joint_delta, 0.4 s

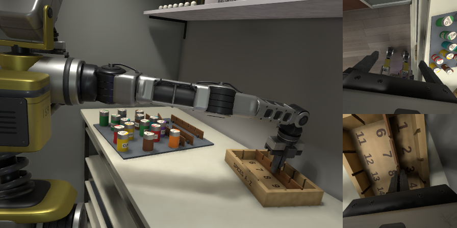R joints 95 106 -111 33 -68 78 -79, 83 -790 45, 17 1 -98, 5 -100 0, 4. L joints 117 20 -91 93 -64 97 -106, 402 37 272, 0 0 -100, 0 -100 0, 110. Torso joints 393. Base. Camera -685 -275 444, 95 -16 -27, -14 -99 10

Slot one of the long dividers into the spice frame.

R549481412464537485477496 L500494500495500501500500 B500500500
